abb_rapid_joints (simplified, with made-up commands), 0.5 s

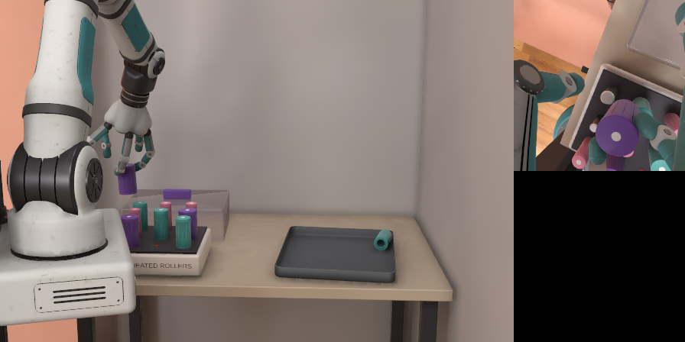R joints -68 16 106 26 49 104, 186 543 213, -24 30 -92, 58 -72 -38, 61, tips 0 -35 145, 93 -30 143, 26 31 146, -25 32 146, -93 -30 143. Torso joints 633. Base. Camera 84 -1135 554, 24 95 -22, 97 -25 0
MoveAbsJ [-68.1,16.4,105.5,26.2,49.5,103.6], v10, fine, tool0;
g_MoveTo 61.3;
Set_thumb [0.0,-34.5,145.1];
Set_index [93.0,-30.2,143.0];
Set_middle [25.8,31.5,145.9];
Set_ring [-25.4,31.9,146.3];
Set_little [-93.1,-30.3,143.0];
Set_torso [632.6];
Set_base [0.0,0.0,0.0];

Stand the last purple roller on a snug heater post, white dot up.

MoveAbsJ [-71.4,19.3,104.4,26.8,49.5,102.0], v80, fine, tool0;
g_MoveTo 46.7;
Set_thumb [0.0,-34.6,144.9];
Set_index [92.9,-30.3,143.1];
Set_middle [22.7,30.9,145.4];
Set_ring [-21.8,30.7,145.7];
Set_little [-93.1,-30.3,142.9];
Set_base [-0.1,0.0,0.0];
